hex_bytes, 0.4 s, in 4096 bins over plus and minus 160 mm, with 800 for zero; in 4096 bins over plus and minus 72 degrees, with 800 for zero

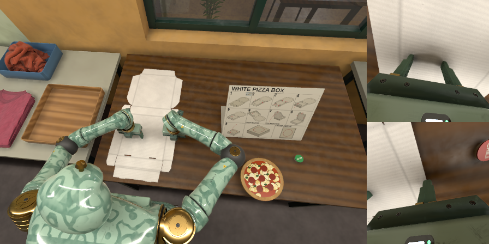R -68 963 364, 0 100 -1, 99 0 -12, 0. L -296 982 388, 0 100 0, 99 0 -11, 70. Base. Camera 997, -3 90 43, 100 3 0

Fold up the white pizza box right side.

8097F2909800800800FFF7F57FB80F8008008005A9800800800
